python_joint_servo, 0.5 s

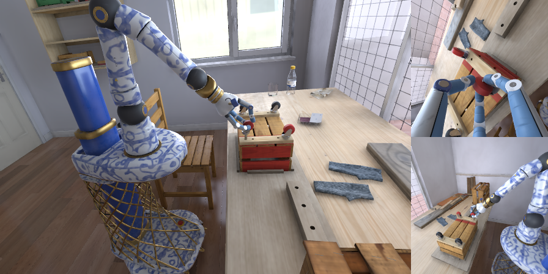R joints -103 -9 -89 141 -131 8 -54, 496 93 982, 68 18 -71, -69 -16 -70, 21, tips 0 -17 146, 16 9 147, -17 10 146. Torso joints 492. Base. Camera 620 -635 1333, -34 81 -48, 94 33 -10
arm.servo_j([-1.804, -0.159, -1.556, 2.455, -2.280, 0.146, -0.951])
arm.gripper.move(0.021)
arm.move_thumb(0.000, -0.017, 0.146)
arm.move_index(0.016, 0.009, 0.147)
arm.move_middle(-0.017, 0.010, 0.146)
torso.move(0.492)
base.move(0.000, 0.000, 0.000)

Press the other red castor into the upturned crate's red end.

arm.servo_j([-1.906, -0.188, -1.652, 2.462, -2.302, 0.181, -0.942])
arm.gripper.move(0.006)
arm.move_thumb(0.000, 0.000, 0.136)
arm.move_index(-0.012, -0.003, 0.129)
arm.move_middle(0.010, -0.004, 0.128)
